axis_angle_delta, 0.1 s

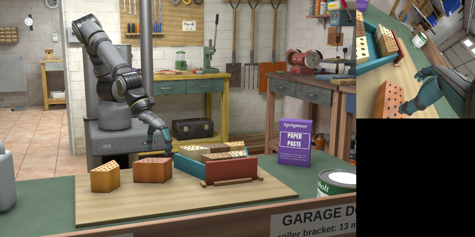R 493 87 964, 3 2 -100, 86 50 3, 68, tips 13 -1 104, 18 80 106, 3 80 105. Base. Camera 1537 -127 1286, -94 25 -21, 26 97 -1

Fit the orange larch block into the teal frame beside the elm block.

position: -0.3 -7.0 0.3; rotation: 0.00 0.00 1.00 8.0; gripper: 6.8; thumb: 0.0 0.0 0.0; index: 0.0 0.0 0.0; middle: 0.0 0.0 0.0
base: 0.0 0.0 0.0
